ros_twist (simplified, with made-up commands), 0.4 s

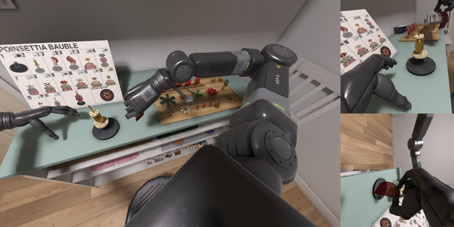R 370 -151 971, 60 17 -78, -26 97 2, 12, tips 17 27 106, 18 65 108, 6 44 68, -10 41 61, -22 40 55. L 563 84 861, -37 -39 -85, -31 91 -29, 96, tips 15 12 123, 21 -106 124, 4 -106 125, -13 -107 122, -28 -104 102. Base. Head -43 49. Camera 99 -54 1308, 40 -44 -80, -67 -74 7

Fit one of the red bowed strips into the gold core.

right_twist: {linear: {x: 0.103, y: 0.186, z: -0.055}, angular: {x: 0.00, y: 0.01, z: 0.30}}
right_gripper: {position: 0.011}
right_thumb: {thumb_x: 0.000, thumb_y: 0.000, thumb_z: 0.000}
right_index: {index_x: 0.000, index_y: 0.000, index_z: 0.000}
right_middle: {middle_x: 0.000, middle_y: 0.000, middle_z: 0.000}
right_ring: {ring_x: 0.000, ring_y: 0.000, ring_z: 0.000}
right_little: {little_x: 0.000, little_y: 0.000, little_z: 0.000}
left_twist: {linear: {x: 0.001, y: 0.001, z: 0.000}, angular: {x: 0.00, y: 0.00, z: 0.00}}
left_gripper: {position: 0.096}
left_thumb: {thumb_x: 0.000, thumb_y: 0.000, thumb_z: 0.000}
left_index: {index_x: 0.000, index_y: 0.000, index_z: 0.000}
left_middle: {middle_x: 0.000, middle_y: 0.000, middle_z: 0.000}
left_ring: {ring_x: 0.000, ring_y: 0.000, ring_z: 0.000}
left_little: {little_x: 0.000, little_y: 0.000, little_z: 0.000}
cmd_vel: {linear: {x: 0.000, y: 0.000}, angular: {z: 0.000}}
head: {pan: 0.00, tilt: 0.00}
